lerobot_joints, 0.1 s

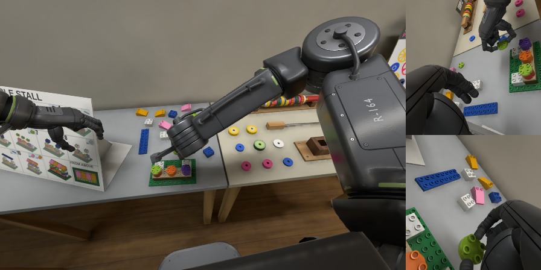R joints 108 18 -118 123 53 -66 105, 434 16 87, -1 0 -100, 97 23 -1, 16, tips 14 19 91, 14 58 92, 5 37 54, -8 34 49, -18 33 44. L joints 133 77 -125 122 114 -56 -21, 424 238 202, 0 0 -100, -50 87 0, 54, tips 12 -6 104, 20 -73 105, 6 -73 105, -8 -34 55, -18 -33 50. Torso joints 607. Base. Head -10 50. Camera 129 -13 522, 63 -11 -77, -17 -98 0
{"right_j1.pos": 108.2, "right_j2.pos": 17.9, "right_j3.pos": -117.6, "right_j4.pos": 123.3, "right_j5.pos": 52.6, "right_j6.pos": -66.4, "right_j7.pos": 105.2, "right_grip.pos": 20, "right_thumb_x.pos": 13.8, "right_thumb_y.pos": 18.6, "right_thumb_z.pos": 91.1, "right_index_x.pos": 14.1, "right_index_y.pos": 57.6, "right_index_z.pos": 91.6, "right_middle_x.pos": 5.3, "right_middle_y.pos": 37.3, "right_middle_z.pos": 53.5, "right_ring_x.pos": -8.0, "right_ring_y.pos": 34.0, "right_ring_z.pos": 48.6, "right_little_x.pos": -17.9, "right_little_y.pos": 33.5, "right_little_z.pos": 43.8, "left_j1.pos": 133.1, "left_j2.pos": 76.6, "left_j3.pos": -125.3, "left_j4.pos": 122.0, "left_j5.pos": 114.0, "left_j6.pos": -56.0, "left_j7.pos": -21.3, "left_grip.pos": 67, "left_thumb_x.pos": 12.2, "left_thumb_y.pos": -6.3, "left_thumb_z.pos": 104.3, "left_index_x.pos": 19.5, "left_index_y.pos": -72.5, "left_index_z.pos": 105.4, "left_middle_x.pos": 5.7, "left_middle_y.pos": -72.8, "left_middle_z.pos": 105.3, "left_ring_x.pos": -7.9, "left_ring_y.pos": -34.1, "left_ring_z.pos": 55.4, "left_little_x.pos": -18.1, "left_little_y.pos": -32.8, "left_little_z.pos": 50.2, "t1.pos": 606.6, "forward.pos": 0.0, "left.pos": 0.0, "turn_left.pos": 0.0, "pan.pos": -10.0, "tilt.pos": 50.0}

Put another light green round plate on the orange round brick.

{"right_j1.pos": 109.5, "right_j2.pos": 4.2, "right_j3.pos": -117.4, "right_j4.pos": 122.9, "right_j5.pos": 59.9, "right_j6.pos": -78.5, "right_j7.pos": 128.6, "right_grip.pos": 1, "right_thumb_x.pos": 14.6, "right_thumb_y.pos": 28.2, "right_thumb_z.pos": 87.9, "right_index_x.pos": 16.1, "right_index_y.pos": 47.5, "right_index_z.pos": 87.5, "right_middle_x.pos": 5.3, "right_middle_y.pos": 37.8, "right_middle_z.pos": 53.2, "right_ring_x.pos": -8.0, "right_ring_y.pos": 34.5, "right_ring_z.pos": 48.2, "right_little_x.pos": -17.7, "right_little_y.pos": 33.4, "right_little_z.pos": 43.8, "left_j1.pos": 133.1, "left_j2.pos": 76.6, "left_j3.pos": -125.2, "left_j4.pos": 122.0, "left_j5.pos": 114.1, "left_j6.pos": -56.0, "left_j7.pos": -21.3, "left_grip.pos": 67, "left_thumb_x.pos": 12.3, "left_thumb_y.pos": -6.0, "left_thumb_z.pos": 104.3, "left_index_x.pos": 19.5, "left_index_y.pos": -72.7, "left_index_z.pos": 105.4, "left_middle_x.pos": 5.7, "left_middle_y.pos": -73.0, "left_middle_z.pos": 105.4, "left_ring_x.pos": -7.9, "left_ring_y.pos": -34.0, "left_ring_z.pos": 55.1, "left_little_x.pos": -18.0, "left_little_y.pos": -32.8, "left_little_z.pos": 50.3, "t1.pos": 606.2, "forward.pos": 0.0, "left.pos": 0.0, "turn_left.pos": 0.0, "pan.pos": -10.0, "tilt.pos": 50.0}
